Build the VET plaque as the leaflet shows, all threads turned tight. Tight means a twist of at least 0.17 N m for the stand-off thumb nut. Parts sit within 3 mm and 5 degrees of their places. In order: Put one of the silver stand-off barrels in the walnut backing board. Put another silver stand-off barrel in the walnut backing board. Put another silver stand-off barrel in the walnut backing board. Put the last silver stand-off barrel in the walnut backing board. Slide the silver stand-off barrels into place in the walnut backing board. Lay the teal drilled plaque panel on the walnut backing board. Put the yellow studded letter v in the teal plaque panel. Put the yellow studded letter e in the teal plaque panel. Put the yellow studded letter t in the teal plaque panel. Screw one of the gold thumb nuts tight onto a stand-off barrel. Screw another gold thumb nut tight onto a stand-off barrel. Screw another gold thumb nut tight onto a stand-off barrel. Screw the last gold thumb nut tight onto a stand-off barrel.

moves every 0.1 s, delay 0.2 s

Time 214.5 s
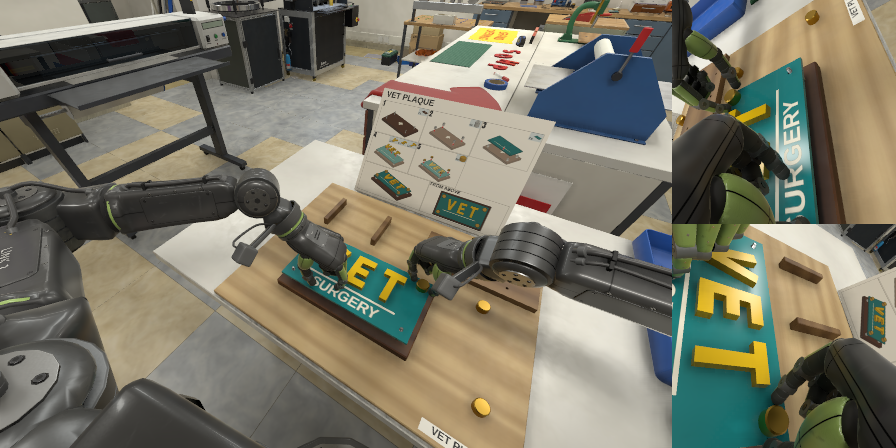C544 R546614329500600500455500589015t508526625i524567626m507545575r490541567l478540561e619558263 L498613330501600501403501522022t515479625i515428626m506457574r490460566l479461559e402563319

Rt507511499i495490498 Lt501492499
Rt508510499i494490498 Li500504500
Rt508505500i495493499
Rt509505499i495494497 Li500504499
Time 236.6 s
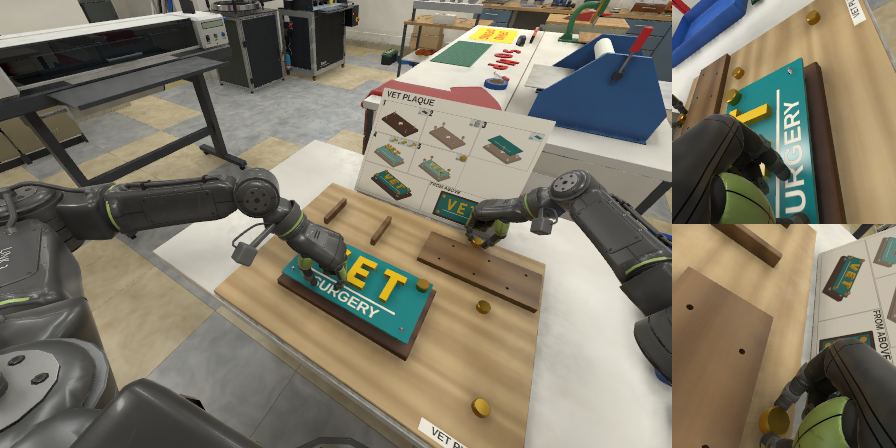C544 R590625367500600500427500568010t515528624i516562625m506544568r490541560l479540554e598569281 L498613330501600501402501522018t515476625i515429626m506457574r490460566l479461559e402563318

Lt499510500i499490500
Lt498511500i499491500
Rm500501498r499501499l500501499 Li499492501
Li499493501
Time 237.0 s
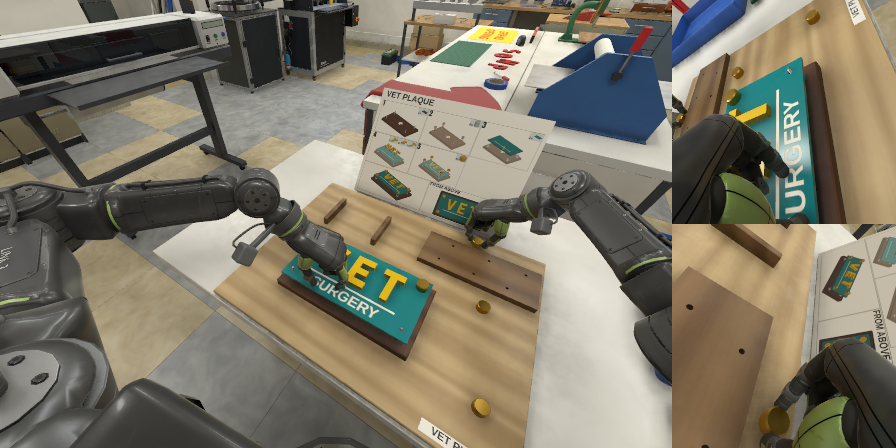C544 R590625367500600500427500568010t515528624i516562625m506544564r490541557l479541551e598569281 L498613330501600501402501522020t515476624i515427625m506457574r490460566l479461559e402563318

hold
Lt499507501
Li499494501
Lt500505501
R500492500 Lt500504501i499495501
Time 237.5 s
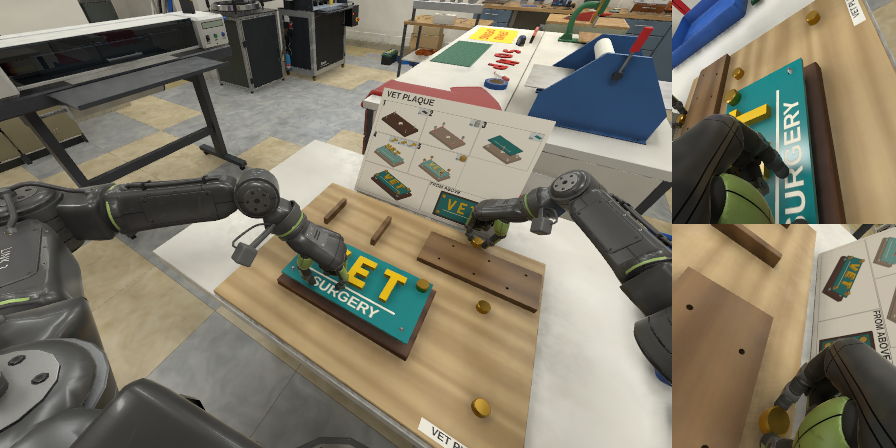C544 R590625367500600500427500568011t515528624i516562625m506545562r490542556l478542551e598569281 L498613330501600501402501522024t514480624i515427625m506457574r490460566l479461559e402563318

R500480500 Lt500503501
R499466499 Lt500502501i499496501
R499456497 Li500496501
R492459491 Lt501501501i500497501
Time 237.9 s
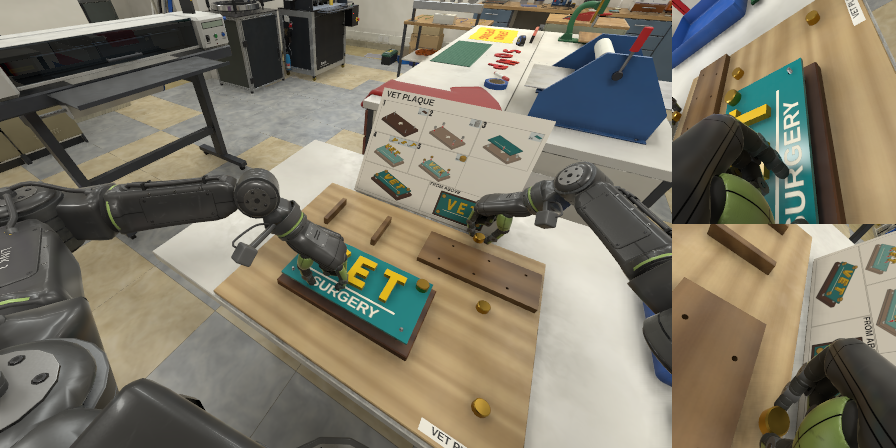C544 R590619367500600500427500568011t515528624i516562625m506545562r490542556l478542551e599567280 L498613329501600501403501522024t514480624i515427626m506457574r490460566l479461559e402563318

R482471482500501500500
R475482473500502500500e530498473 Lt501500501i500498501
R470492467500503501500e528500473 Li500499500
R464498463500503501500t502513497i501489497r500501499e524502473 Lt501499500
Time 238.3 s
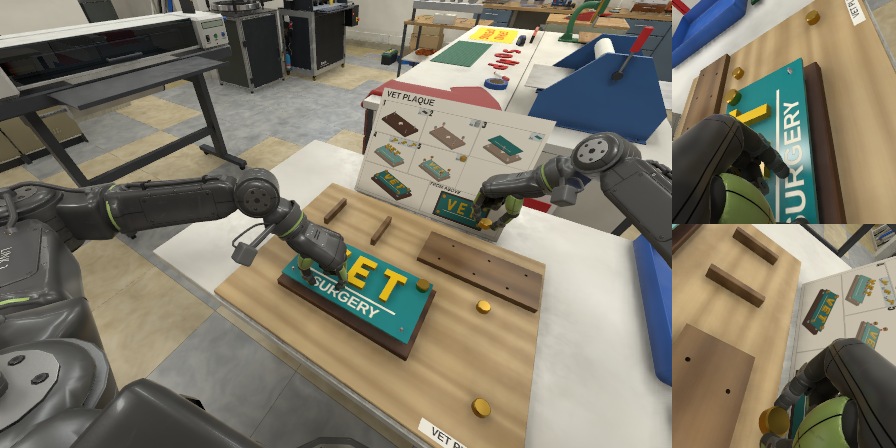C544 R585604362501600500427500569011t515528624i516562625m506545562r490542556l478542551e607562275 L498613330501600501402501522023t514480625i515427626m506457574r490460566l479461559e402563318

R462500461499503501500e519500477 Lt501499500i500499500
R462499462499503501500 Li499500500
R462500463500503500500 Lt501498500i500501500
R462500462500503500500 Lt501497500
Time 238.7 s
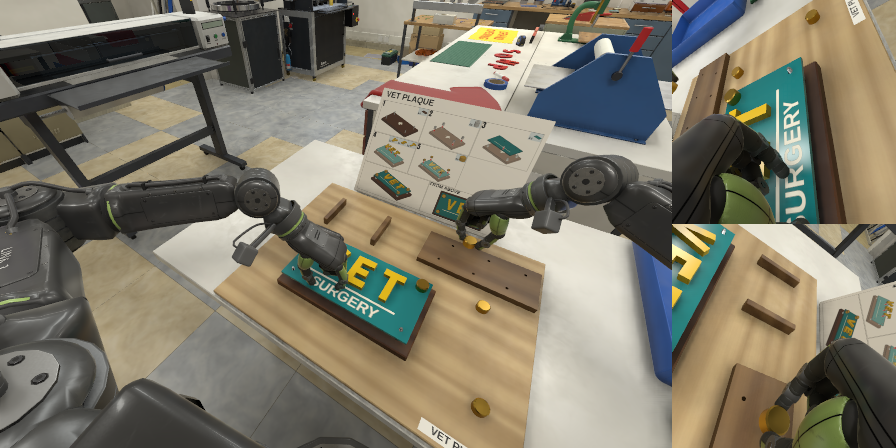C544 R570603346500600500431500572010t516529624i515563625m506545562r490543556l478542551e618562263 L498613330501600501402501522023t514480625i515427626m506457574r490460566l479461559e402563319

R463500462499503501500 Lt502497500i500502500
R462500462499503501500
R462500462499503501500 Lt502496500i500503500
R463500463500503500500e499497503
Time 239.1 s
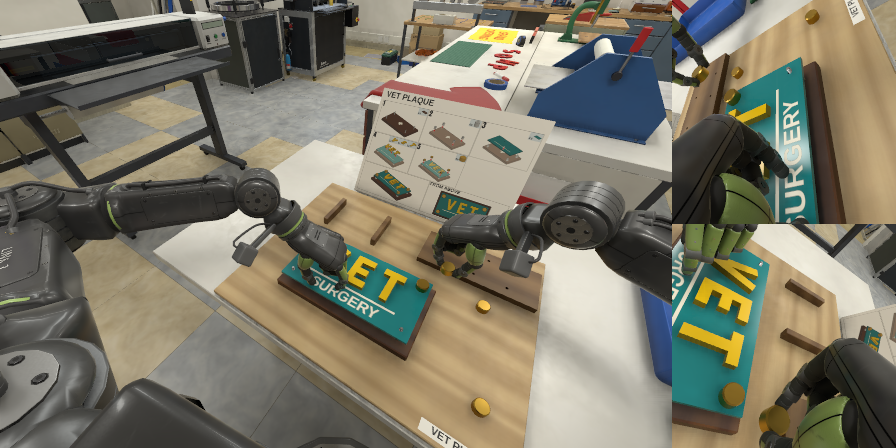C544 R554603329500600500435500576010t516529624i515563625m506545562r490543556l478542550e622562258 L498613330501600501402501522023t514480625i515427625m506457574r490460566l479461559e402563319

R465500465500503500500 Lt502495500i500504500
R469501469499503501500
R478507478 Lt503494500i501505500
R488509488499501500500 Li501506500
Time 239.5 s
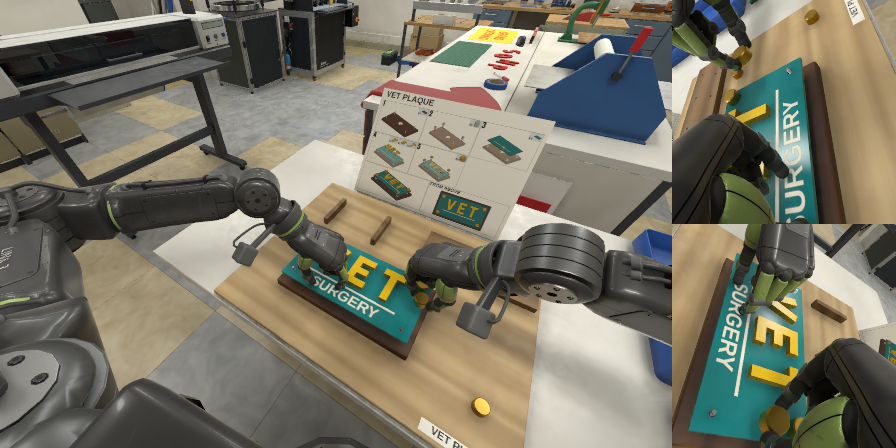C544 R538603313500600501438499579010t516529624i515563625m506545562r490543556l478542550e622561259 L498613330501600501403501522023t514479625i514427626m506457574r490460566l479461559e402563319

R495505495 Lt503494500
Rt500511497 Lt503493499i501507499
hold
Lt503492499i501507499
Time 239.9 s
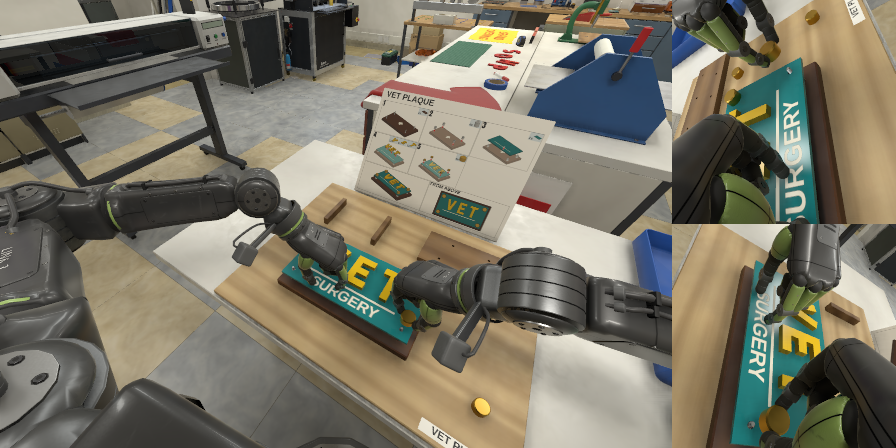C544 R533606308500600500440500580010t516529624i515563625m506545562r490543556l478542550e620564261 L498613330501600501403501522023t514480625i515427626m506457574r490460566l479461559e403563319

Li501508499
Lt503491499
R501500501 Li501509499
Lt503490498
R500500501 Li501510499
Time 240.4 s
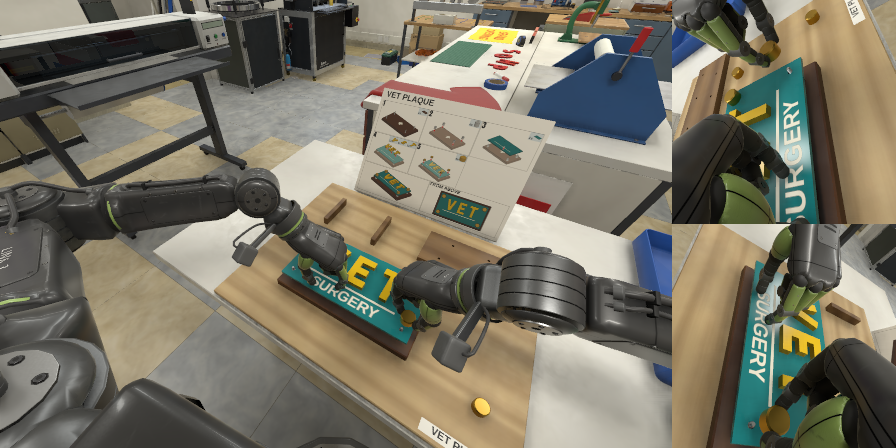C544 R533606308500600500439500580010t515529624i515563625m506545562r490543556l478542550e619564261 L498613330501600501403501522023t515479625i515427626m506457574r490460566l479461559e402563319

hold
hold
R500500500 Li501510499
R499501500
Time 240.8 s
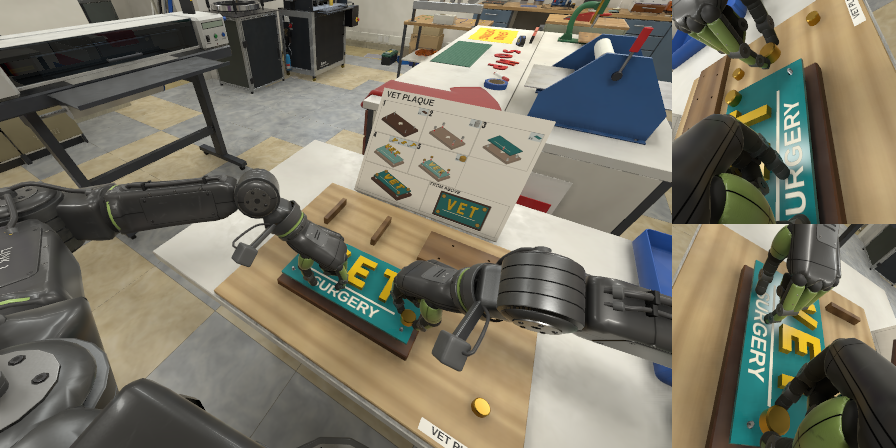C544 R533606308500600500439500580010t515529624i515563625m506545562r490543556l478542550e619564261 L498613330502600501403502522020t515477624i515428626m506457574r490460566l479461559e402563319

R498503499 Lt502492499
R497503498 Li501511498
R497503498
R498504499 Li502511498
R498504500
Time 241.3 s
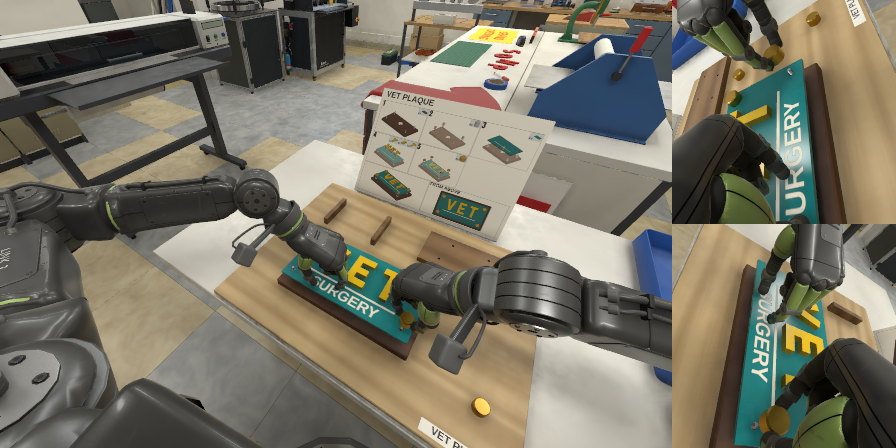C544 R532607308500600500439500580010t515529624i515563625m506545562r490543556l478542550e619565262 L498613330502600501403502522020t515477624i515428626m506457574r490460566l479461559e402563318

R499504500 Lt502492500
R500504500 Li502512498
R500505500
R500505501 Li500503499
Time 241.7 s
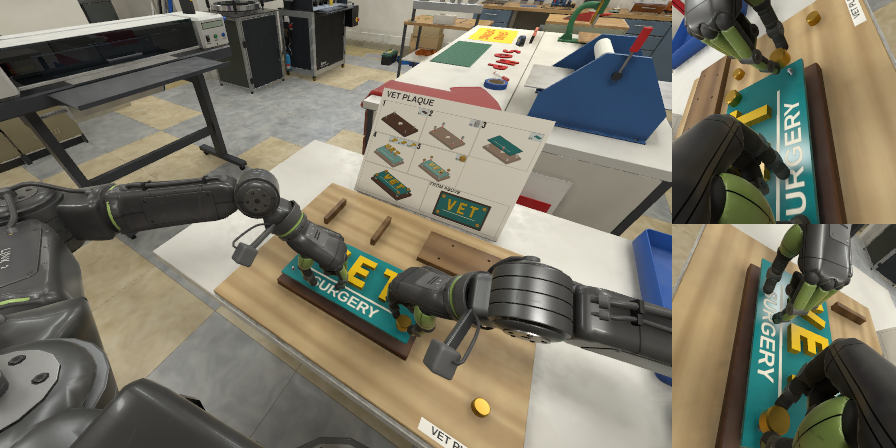C544 R531609307500600500439500579010t515529624i515563625m506545562r490543556l478542550e618566262 L498613330502600501402502522020t515477624i515428626m506457574r490460566l479461559e402563319

R501505501 Lt502497500i499493501
R501504500 Lt501498500i498491501
R501504500 Lt501499500i498491501
R501505500 Lt501500501i498491502
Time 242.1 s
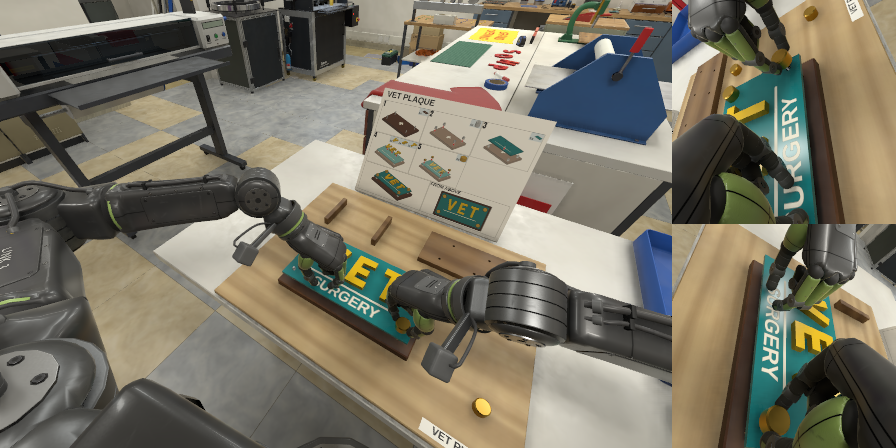C544 R532611307500600500439500580010t515529624i515563625m506545562r490543556l478542550e619568262 L497613330499600501402499522011t516472624i516438624m506457574r490460566l479461559e403563319

R501505500 Lt501501501i499491502
R501504500 Lt501502501i499490502
R500502500 Lt501502501i499489502
R501499500 Lt501503501i499489502
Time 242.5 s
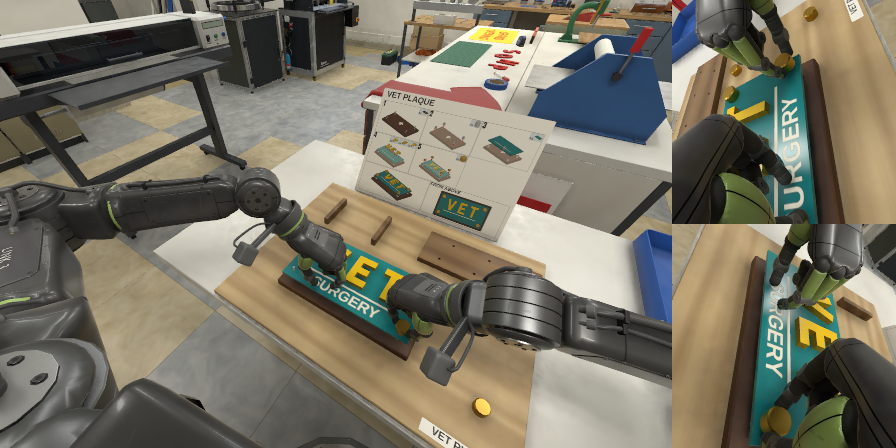C544 R532613307500600500439500580010t515529624i515562625m506545562r490543556l478542550e619569261 L497613330500600501402499522013t516473624i515434624m506457574r490460566l479461559e403563319

Lt501503501i499488502
R500500500 Lt501504501i499488502
Lt501505501i499487502
Li498486502
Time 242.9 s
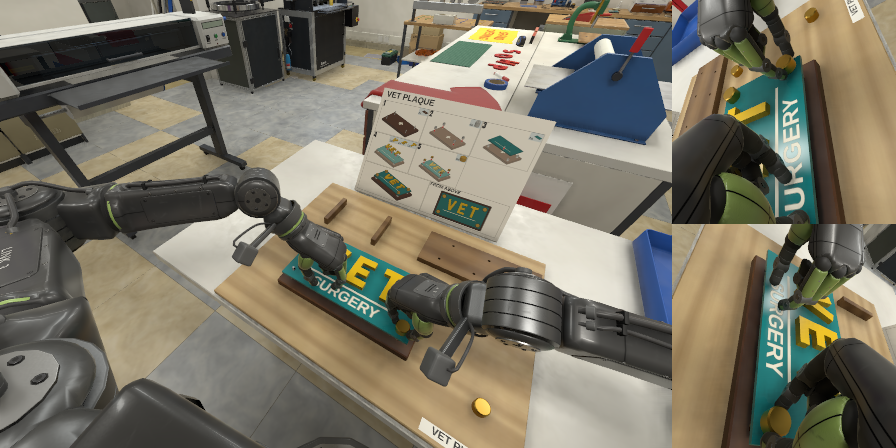C544 R532614307500600500439500580010t515529624i515562625m506545562r490543556l478542550e619569261 L498613330500600501402500522014t516474624i516433625m506457574r490460566l479461559e403563319

Lt500506501
Li498486502
Rt501508498i501492498m500500501 Lt500506501i498485501
Rt500499500i500501500m500500502r500499501l500500501 Lt500507501i498485501
Rt500495500i501505500m500500503r500499502l500499502 Li498484501
Rt496496500i504504500r500499503 Lt501508501
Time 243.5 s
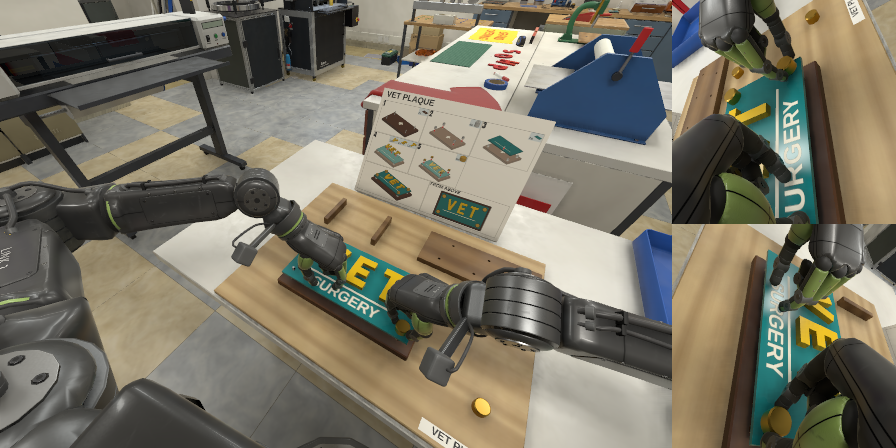C544 R532614307500600500439500580010t515529624i515562625m506545562r490543556l478542550e619569261 L498613330501600501402501522016t515475624i515432625m506457574r490460566l479461559e402563319

Rt490500500i509500500m500500502l501499502
Rt486505500i512495500m500500502r500500502l501500502 Lt501508501
Rt488507500i512493500 Lt500509501i499488501
Rt495508500i506493500m500500502r500500501
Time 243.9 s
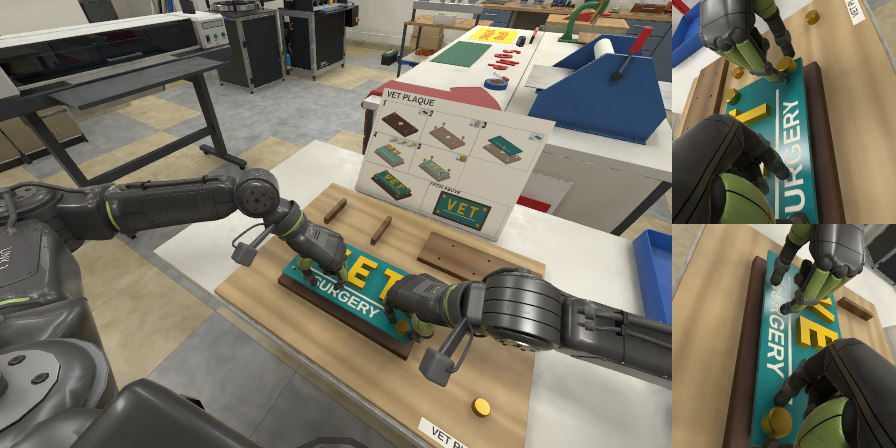C544 R532614307500600500439500580016t510525624i520566626m506544565r490542559l478541553e619569261 L498613330501600501402501522018t515475624i515428625m506457574r490460566l479461559e402563319

Rt503509500i499492499r500500501l500500501 Li499489501
Rt508510499i494490497
Rt509507500i494492498r500500501 Lt500509501
Li499490501
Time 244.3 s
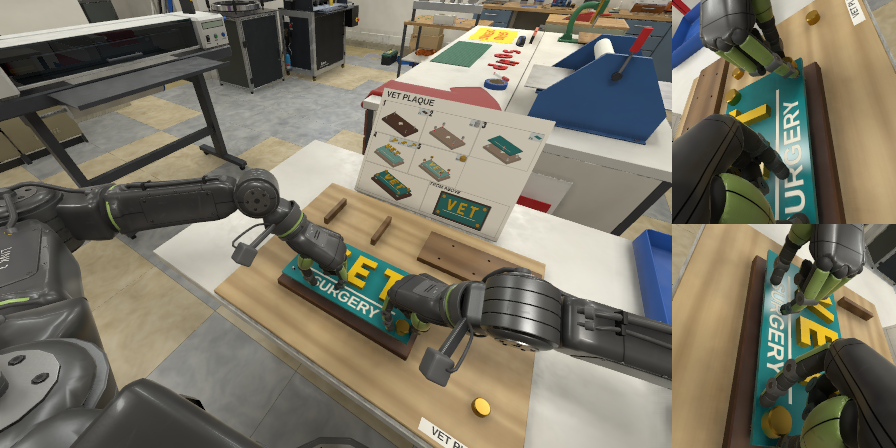C544 R532614307500600500439500580003t500533624i530557626m506544568r490542560l478541554e619569261 L498613330502600501402501522019t515476624i515428625m506457574r490460566l479461559e402563319

Rt508506499i495494498m500500501 Li500490501
Rt509506498i495494497l501500501
Rt510506498i494494497 Li500491501
Rt511507498r500500501 Lt500507502
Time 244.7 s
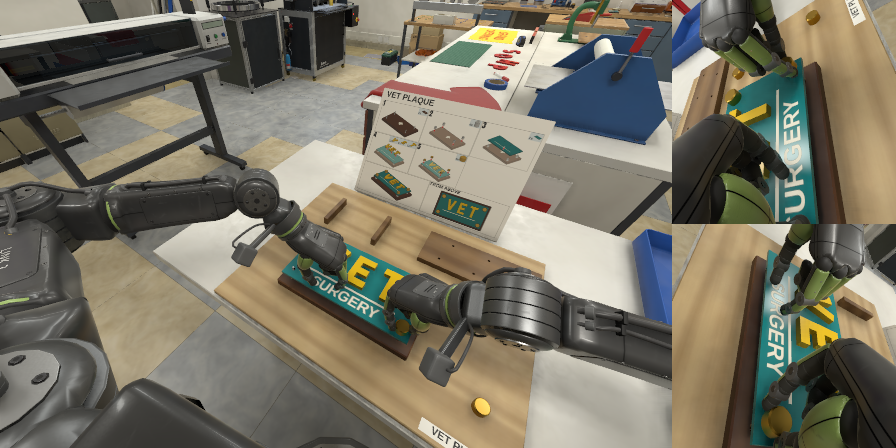C544 R532614307500600500439500579003t503533625i526557626m506544568r490542561l478541555e619569261 L498613330502600501402501522021t515478624i515428625m506457574r490460566l479461559e402563319

Rt511508498i495493497
Rt510509497i495492496 Lt500506501i499492501
Rt509510497i496491497 Lt500505501i499494501
Rt504500499i497500499 Li499495501
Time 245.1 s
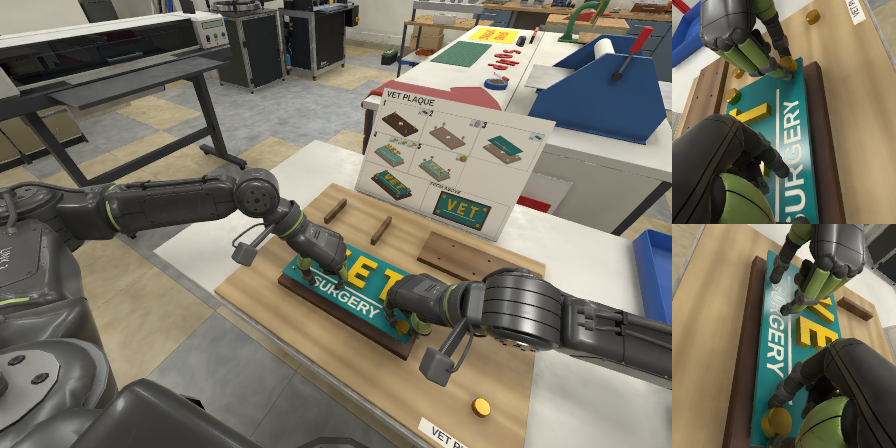C544 R532614307500600500439500579008t509529625i521561626m506544569r490542562l479541556e619569261 L498613330501600501402501522023t515479625i515426626m506457574r490460566l479461559e403563319

Rt502498500i499502500
Rt501496500i500504500 Lt501504501i500495501
Rt499497500i502503500 Lt501503501i500496501
Rt493499500i507501500
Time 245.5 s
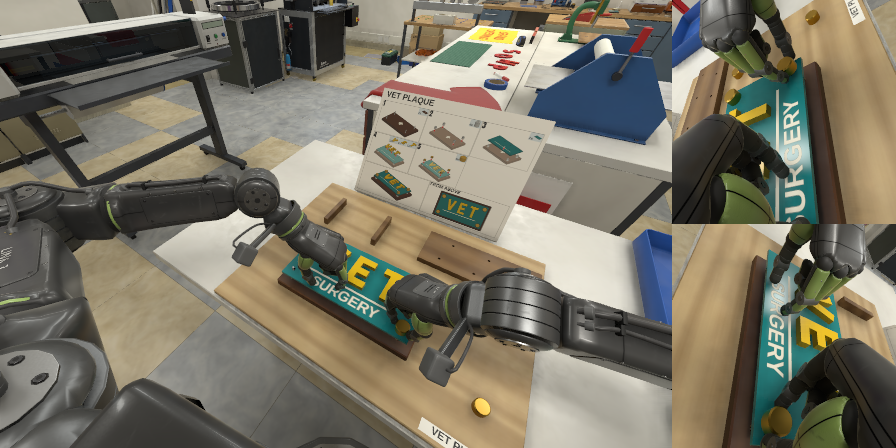C544 R532614307500600500439500579012t514527624i516564626m506544569r490542562l479541556e619569261 L498613330501600501402501522023t515479625i515427626m506457574r490460566l479461559e403563319

Rt487503500i511497500 Lt501502500i500497500
Rt486507500i512493500
Rt491508500i508492500 Li500498500
Rt499509500i501492499 Lt501501500
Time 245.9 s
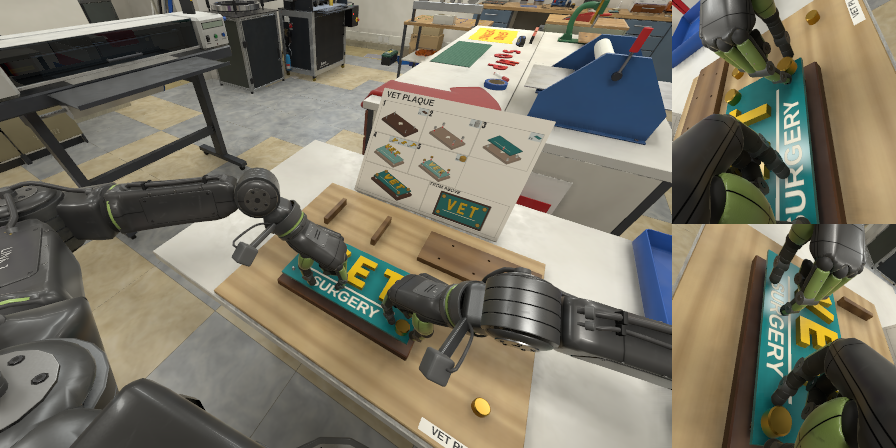C544 R532614307500600500439500580015t508525624i523566626m506544569r490542562l479541556e618569261 L498613330501600501402501522023t515479625i515427626m506457574r490460566l479461559e402563319

Rt506510499i496490498 Li500499501
Rt509510499i494490497 Lt501500501
Rt509506499i495493497 Lt501499501i500500501
Rt509505499 Lt501498500
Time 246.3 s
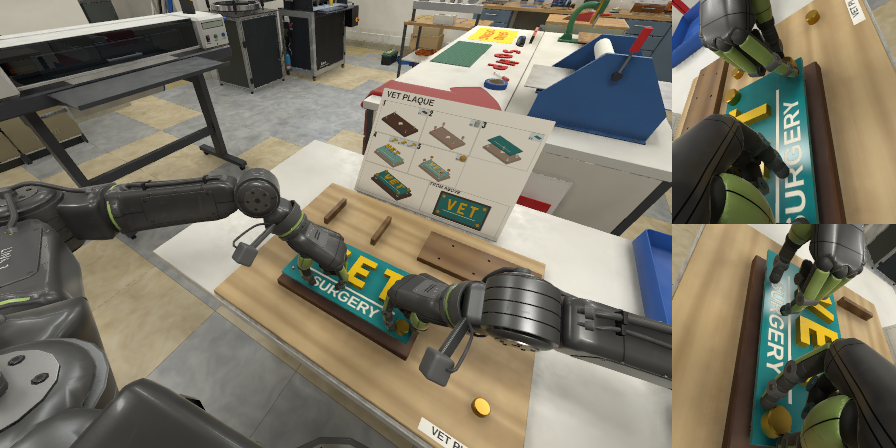C544 R532614307500600500439500580001t501534624i529557625m506544569r490542562l479541556e618569261 L498613330501600501402501522023t515480624i515427626m506457574r490460566l479461559e402563319

Rt509505499i495494497
Rt510506498i494494497 Lt501498500i500501500
Rt511506498i494494497 Lt501497500
Rt511507498i494493497 Li500502500
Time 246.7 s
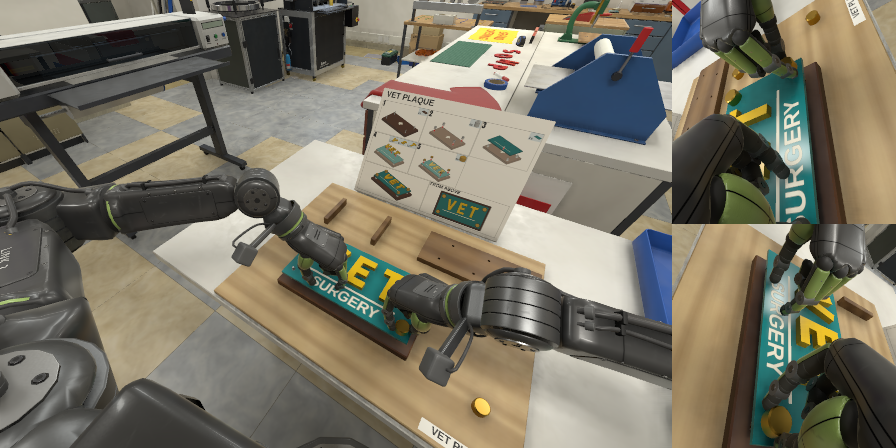C544 R531614307500600500439500579003t503533624i527558625m506544569r490542562l479541556e618569261 L498613330502600501402501522023t515480625i515427626m506457574r490460566l479461559e402563319

Rt511508498i495492497 Lt501496500
Rt510509498i496491497
Ri497490497 Lt501495500i500503500
Rt503499500i497501500 Li500504499
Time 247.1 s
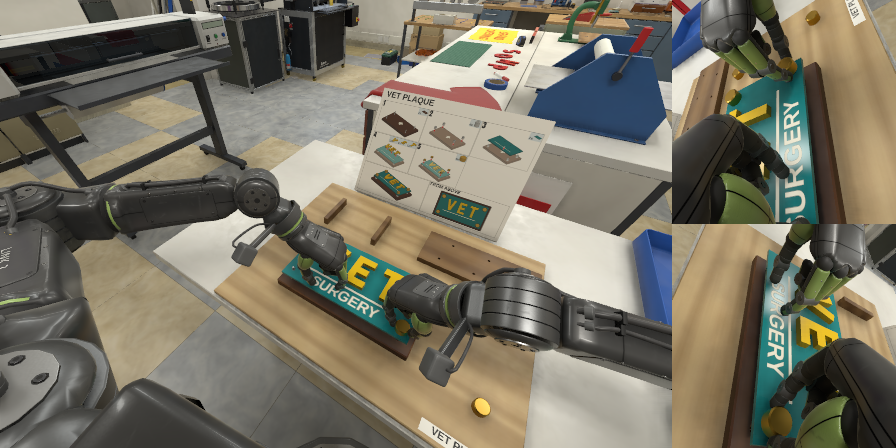C544 R531614307500600500439500579009t509529624i519562626m506544569r490542562l479541556e618569261 L498613330502600501402501522023t515479625i515427626m506457574r490460566l479461559e402563319

Rt502496499i499504499 Li501504499
Rt500496499 Lt501494499i501505499
Rt496498500i505502500
Rt489501500i510499500
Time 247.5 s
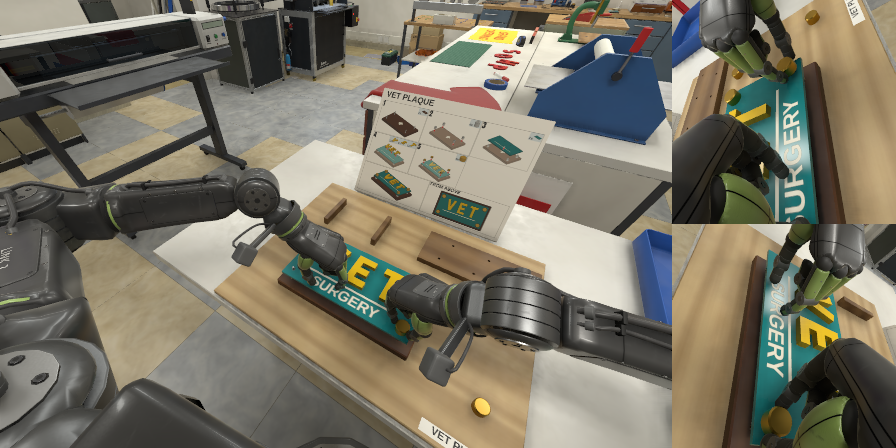C544 R532614307500600500439500579013t514527624i515564626m506544569r490542562l479541556e618569261 L498613330501600501402501522022t515479625i514427626m506457574r490460566l479461559e403563319

Rt486506500i513495500 Lt501493499i501506499
Rt488507500i511493500
Rt496508500i504492500 Lt501492500i501507500
Rt504509500i498491499
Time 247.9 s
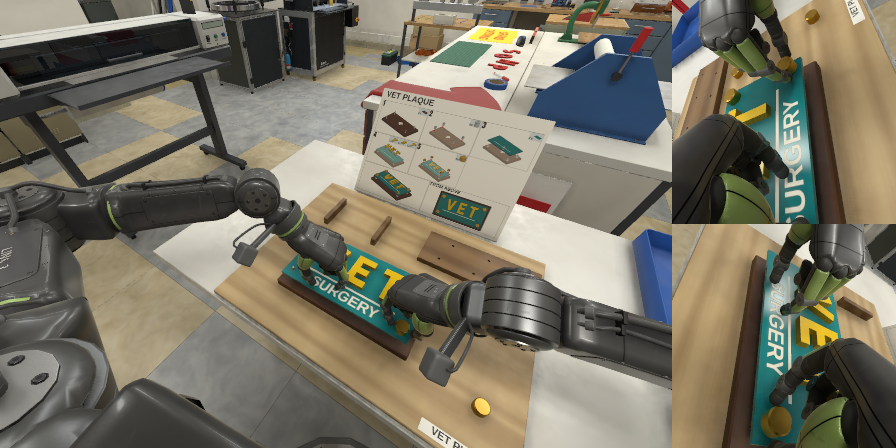C544 R532614307500600500439500580013t504526624i525564625m506544569r490542562l479541556e618569261 L498613330501600501402501522023t515479624i515427625m506457574r490460566l479461559e403563319

Rt509511499i494489497
Rt509507500 Lt502492499
Ri495493498 Lt502491499
Rt509505499
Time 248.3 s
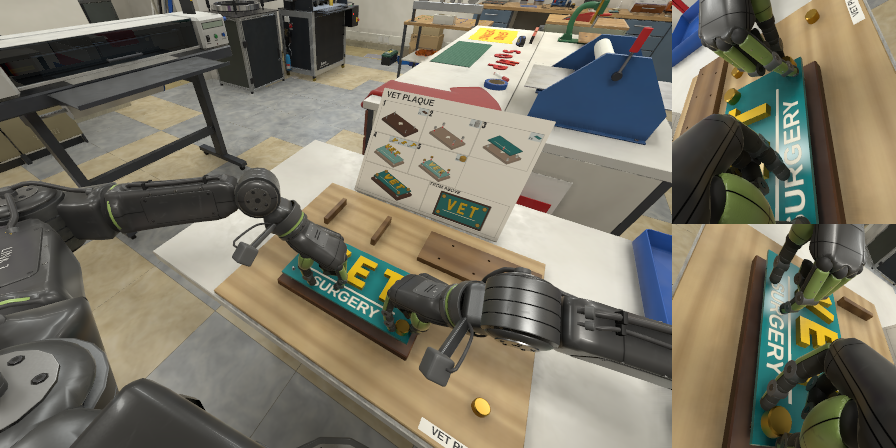C544 R532614307500600500439500580001t502534624i528557625m506544569r490542562l479541556e618569261 L498613330501600501402500522021t515479625i515429626m506457574r490460566l479461559e403563319

Rt510506498i494494497
Rt511506498i494494497 Lt501494499
Rt511507498i494493497
Rt511508498i494492497
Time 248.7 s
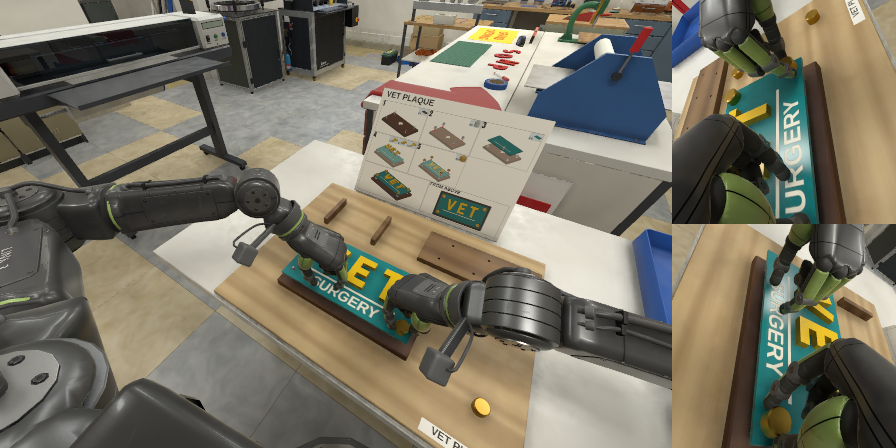C544 R531614307500600500439500579005t504532624i525559626m506544569r490542562l479541556e618569261 L498613330501600501402501522018t515476625i515430626m506457574r490460566l479461559e402563319

Rt510509498 Lt501495499
Rt509510497i496491497
Rt504500499i497500499
Rt503497499i498503499 Lt501495499
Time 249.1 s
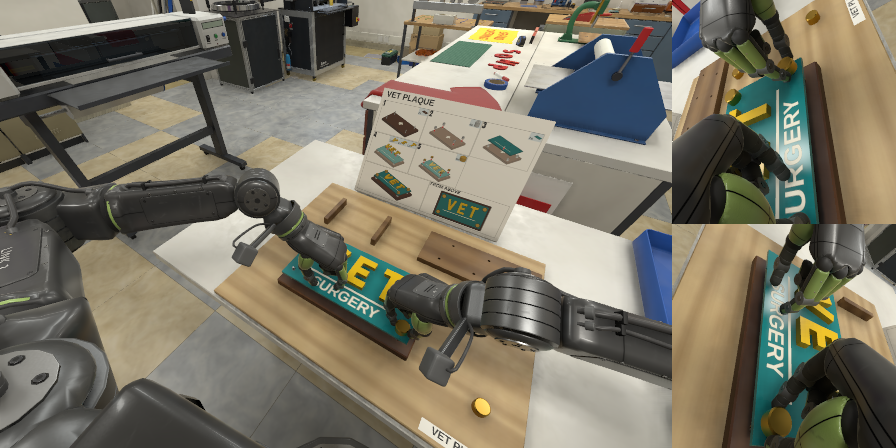C544 R531614307500600500439500579010t511528625i518562626m506544569r490542562l479541556e619569261 L498613330501600501402501522018t515476624i515430626m506457574r490460566l479461559e403563319

Rt502496500i500504500 Lt501496499
Rt498497500i503503500
Rt492500500i508500500
Rt487504500i512496500
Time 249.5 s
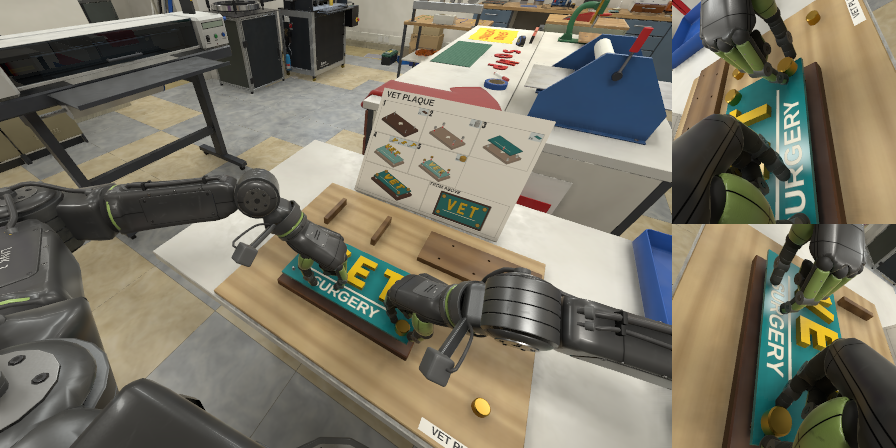C544 R532614307500600500439500580015t515525624i516566625m506544569r490542562l479541556e618569261 L498613330502600501402502522018t515476624i515430625m507457574r490460566l479461559e402563319

Rt487507500i512493500 Lt501496500i501503499
Rt493508500i507493500
Rt501509500i500492499
Rt507510499i495490497 Li500503500
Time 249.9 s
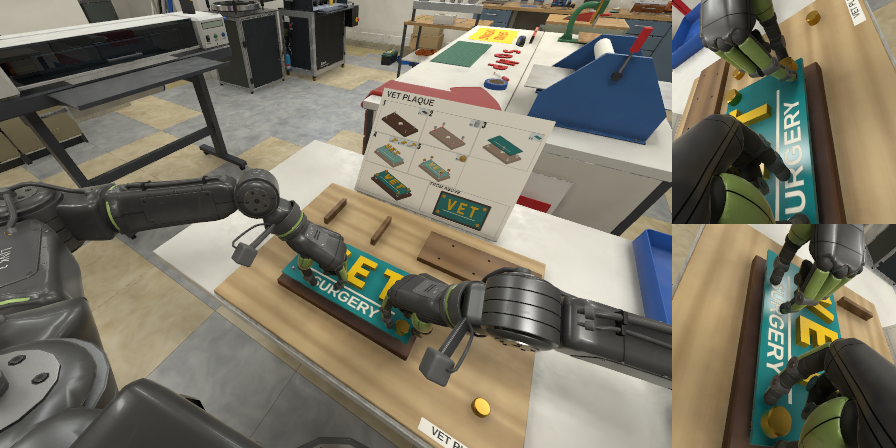C544 R532614307500600500439500580009t501529624i529561626m506544569r490542562l479541556e618569261 L498613330502600501402501522018t515476624i515430625m506457574r490460566l479461559e402563318

Rt508510499i494490497 Lt500497500
Rt508506500i495493498
Rt508506499
Rt509506499i495494497 Lt500498501
Rt510506498i494494497
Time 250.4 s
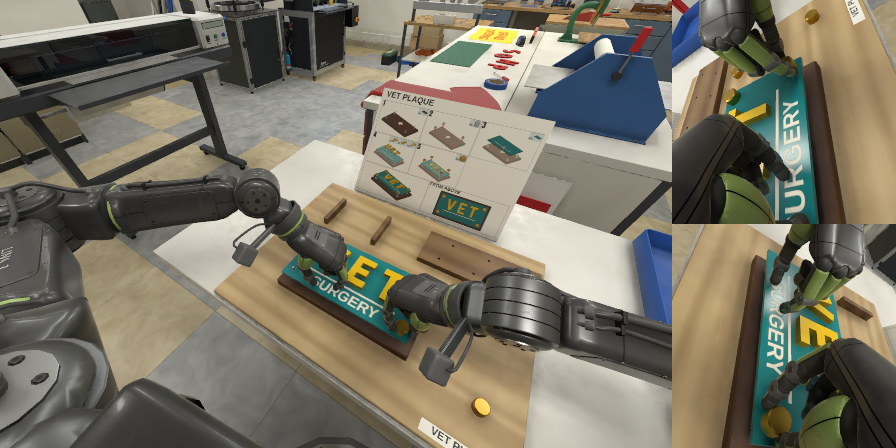C544 R531614307500600500439500580002t502534624i527557626m506544569r490542562l479541556e618569261 L498613330501600501402501522018t515476624i515430625m506457574r490460566l479461559e402563319

Rt511506498i494494497 Li500502501
Rt511507498i494493497
Rt511508498i495492497 Lt500499500
Rt510509497i496491497 Lt501499500
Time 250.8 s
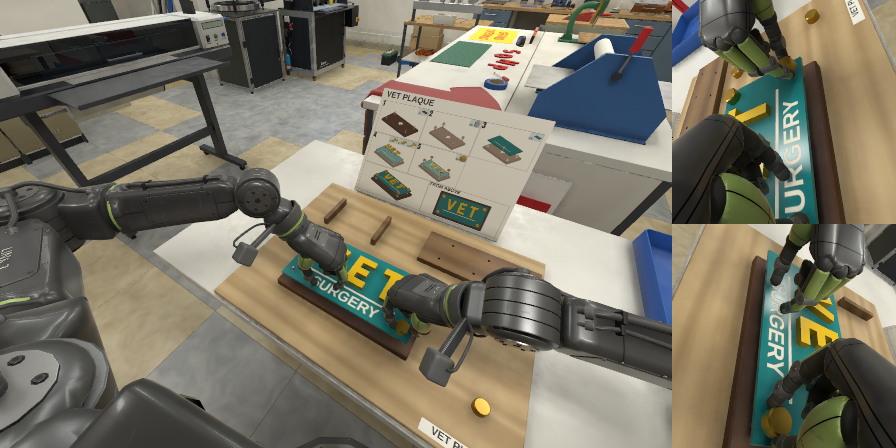C544 R531614307500600500439500579007t506531624i523560626m506544569r490542562l479541556e618569261 L498613330501600501402500522018t515476624i515430625m507457574r490460566l479461559e403563319

Lt501500500
Rt502499499i498501499
Rt501496500i500504500 Li501501500
Rt499496500i501504500 Li501500500
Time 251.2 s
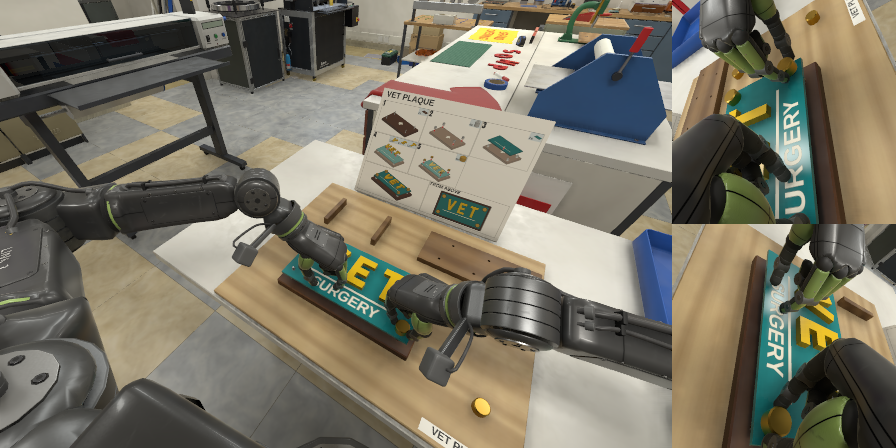C544 R532614307500600500439500579010t514528624i516563626m506544569r490542562l479541556e618569261 L498613330501600501402501522018t515476625i515431626m507457574r490460566l479461559e402563319

Rt495498500i506501500 Lt501500500
Rt489502500i511498500
Rt486506500i513494500
Rt490508500i509493500 Lt500501500i500499500
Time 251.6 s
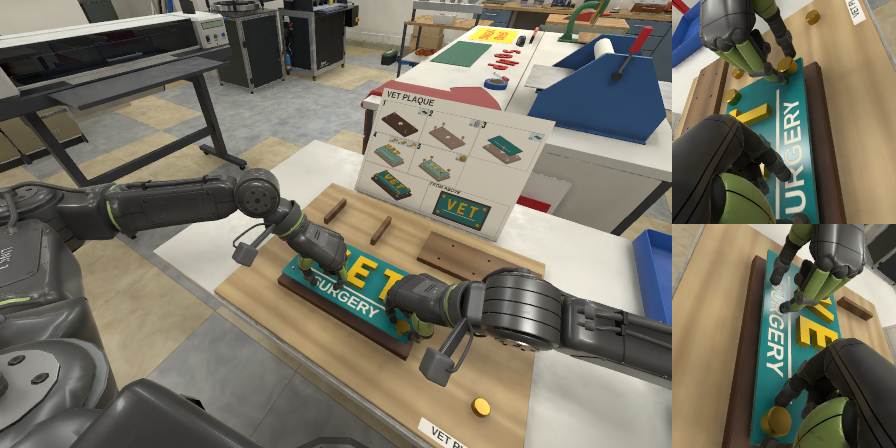C544 R532614307500600500439500580016t513525624i518566626m506544569r490542562l479541556e618569261 L498613330501600501402501522018t516476624i515430625m506457574r490460566l479461559e402563319

Rt497509500i502492499
Rt504510499i496490498
Rt508510499i494490497 Lt500501501
Rt509506500i495492498
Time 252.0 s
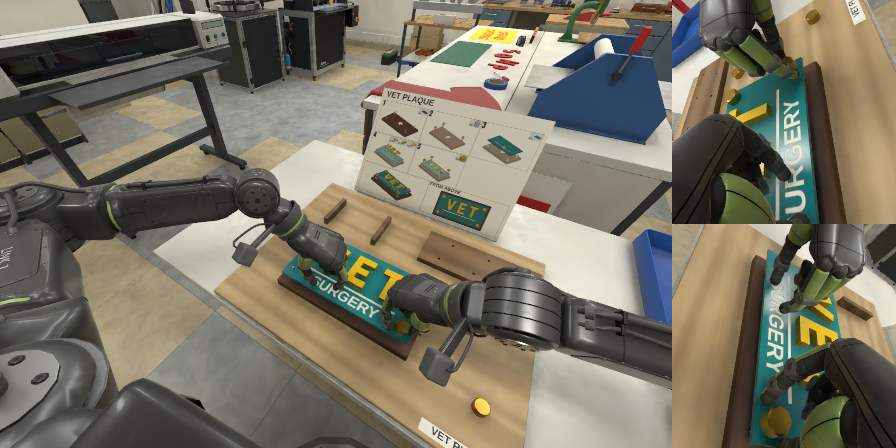C544 R532614307500600500439500580005t500532624i530559626m506544569r490542562l479541556e618569261 L498613330501600501402501522018t516476624i515430625m506457574r490460566l479461559e402563319

Ri496493498
Rt509505499i495493497 Lt500502501i500499501
Rt510506499i494493497 Li499499501
Rt511506498i494494497
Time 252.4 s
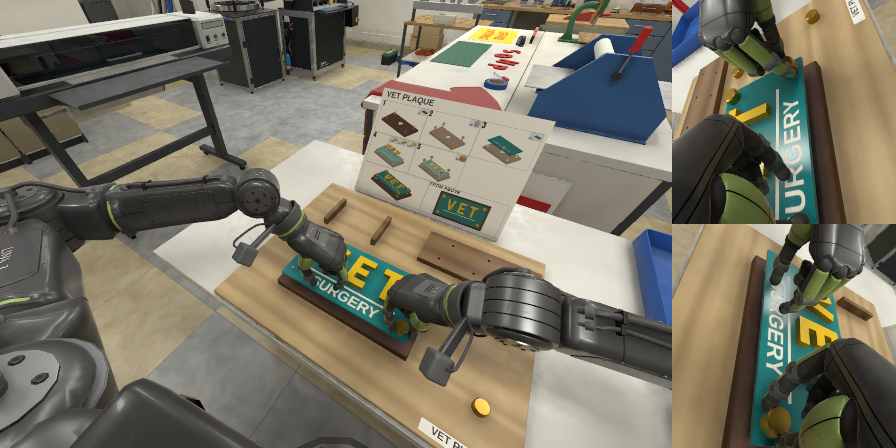C544 R531614307500600500439500580002t502534625i527557626m506544569r490542562l479541556e618569261 L498613330501600501402501522018t516476624i515430625m506457574r490460566l479461559e402563319

Rt511507498i494493497 Li499498501
Rt511508497i494492496 Lt500503501
Rt510509497
Rt509510497i497490497 L498514499i500497501
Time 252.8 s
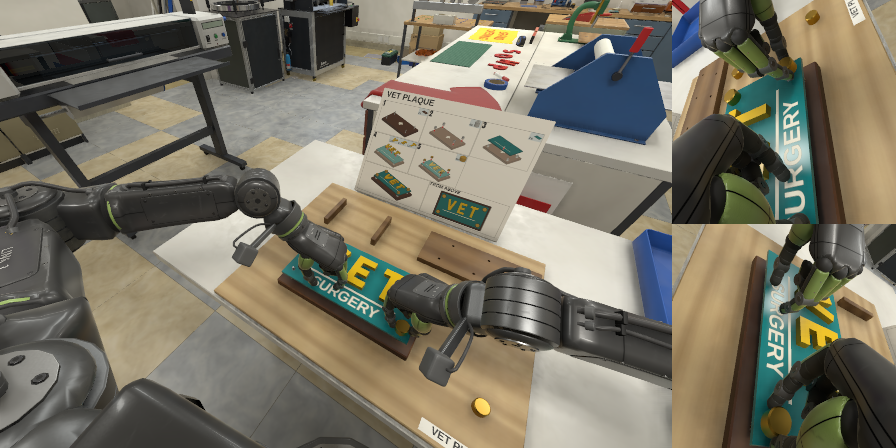C544 R531614307500600500439500579008t507530624i522561626m506544569r490542562l479541556e618569261 L498613330501600501402501522018t515476624i515430625m507457574r490460566l479461559e403563319

Rt504500500i498500500
Rt502497500i499503500
Rt501496500i501504500 L497514499t500503501i500496501
Rt497497500i504502500
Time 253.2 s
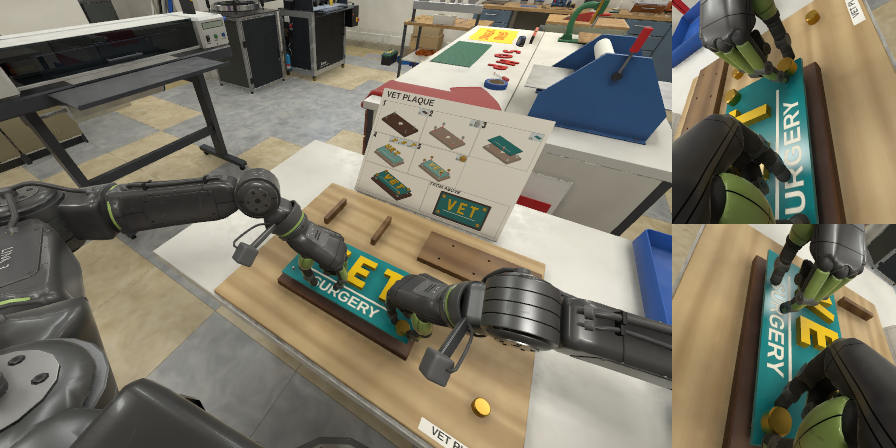C544 R532614307500600500439500579011t514528624i515563626m506544569r490542562l479541556e618569261 L498613330501600501402501522018t515476624i515431625m507457574r490460566l479461559e403563319

Rt491500500i509499500 Lt500504501
Rt486505500i512495500 Li500496501
Rt487507500i512493500
Rt494508499i505493499 Li500495500
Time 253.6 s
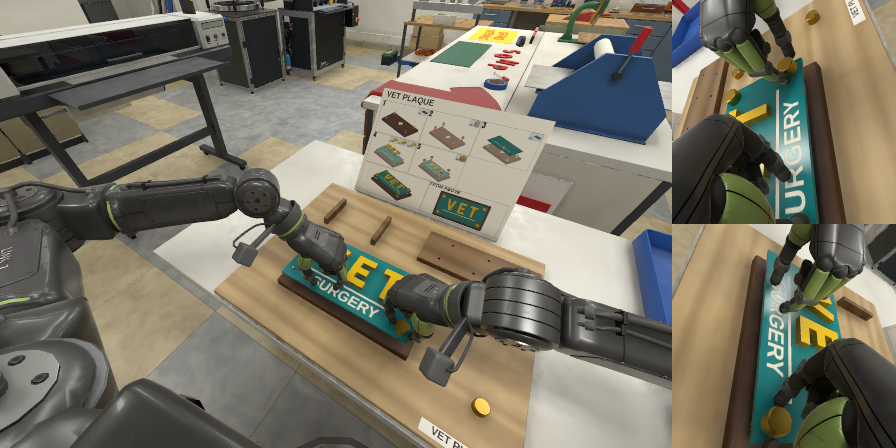C544 R532614307500600500439500580016t511525624i520566626m506544569r490542562l479541556e618569261 L498613330501600501402501522018t515476625i515430626m507457574r490460566l479461559e402563319

Rt503509499i499491498 Lt500505500
Rt508510499i494490497
Rt509507500 Lt500506501
Rt508506500i495493498 Li499495501
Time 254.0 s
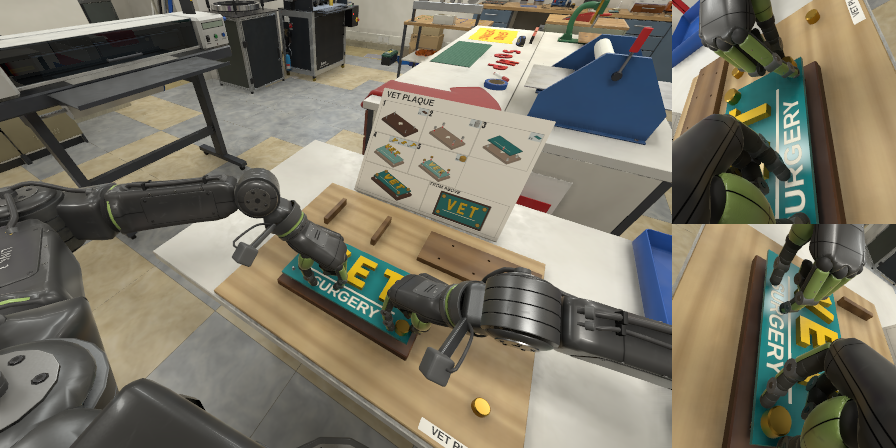C544 R532614307500600500439500580003t500533624i530557625m506544569r490542562l479541556e618569261 L498613330501600501402501522018t515476624i515430625m506457574r490460566l479461559e402563319

Rt508506499
Rt509506498i495493497
Rt510506498i494494497
Rt511506498i493493497 Lt500506501
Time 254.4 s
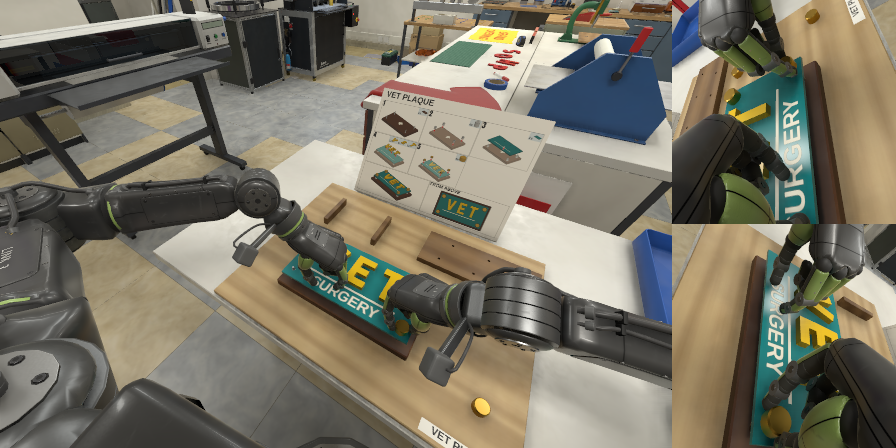C544 R531614307500600500439500580003t503533624i527558626m506544569r490542562l479541556e618569261 L498613330501600501402501522018t515476624i515430625m506457574r490460566l479461559e403563319

Rt511507498i494493497 Li500495502
Rt510509498i495492497
Rt509510498
Rt505500500i497500500 Lt499506501
